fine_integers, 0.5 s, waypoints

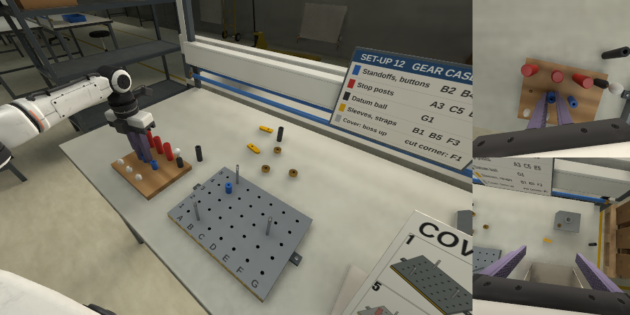R 438 -334 309, 28 -9 -95, -31 -95 0, 128. L 514 505 39, 0 0 -100, 3 -100 0, 19. Base. Camera 148 31 500, 69 27 -67, 37 -93 0
43766,-33366,30948,30214,-4767,4590,12800,51372,50504,3916,31400,545,-13,1885,0,0,0

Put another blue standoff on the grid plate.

43768,-33363,30948,30214,-4766,4589,12800,50652,47485,9675,31392,937,49,0,8,0,-2
